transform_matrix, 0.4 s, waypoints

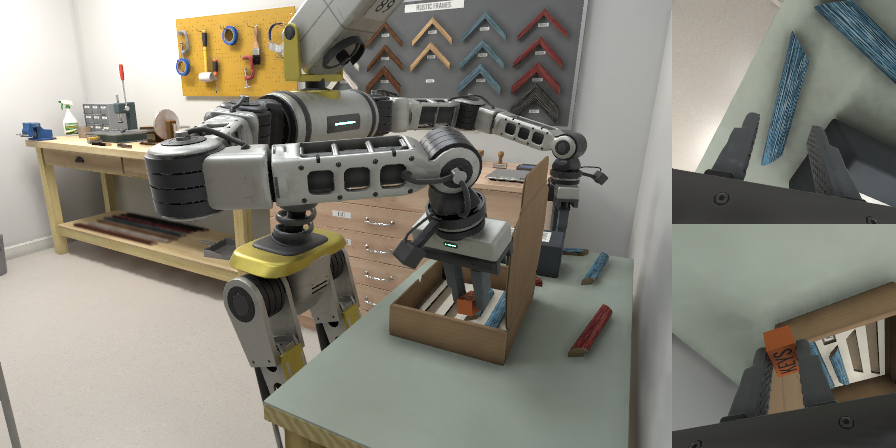R 465 -226 140, 6 37 -93, -99 12 -2, 23. L 466 425 61, 0 0 -100, 36 -93 0, 44. Base. Camera 646 -805 417, -55 79 -29, 82 57 -1
right matrix: -0.106 -0.992 0.065 0.465 -0.920 0.123 0.373 -0.226 -0.378 -0.020 -0.926 0.140; gripper: 0.023
left matrix: 0.934 0.357 0.003 0.466 0.357 -0.934 0.004 0.425 0.004 -0.002 -1.000 0.061; gripper: 0.044
base: 0.000 0.000 0.000

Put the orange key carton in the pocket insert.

right matrix: 0.068 -0.990 0.127 0.413 -0.948 -0.025 0.316 -0.149 -0.310 -0.142 -0.940 0.128; gripper: 0.022
left matrix: 0.934 0.357 0.003 0.466 0.357 -0.934 0.004 0.425 0.004 -0.003 -1.000 0.061
